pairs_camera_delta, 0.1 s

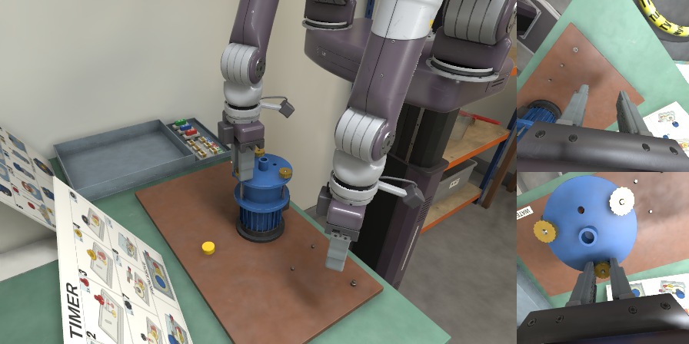R -34 -5 775, -3 82 57, 44 53 -73, 25. L 134 132 624, -4 82 57, -35 52 -78, 46. Base. Camera 639, 3 -82 -57

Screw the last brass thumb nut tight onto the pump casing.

R: position x=+0 y=+0 z=-1 rotation rx=-0.3 ry=+9.2 rz=+6.7 grip=-25 | L: position x=+0 y=+0 z=+0 | base forward=+0 left=+0 turn_left=+0.0
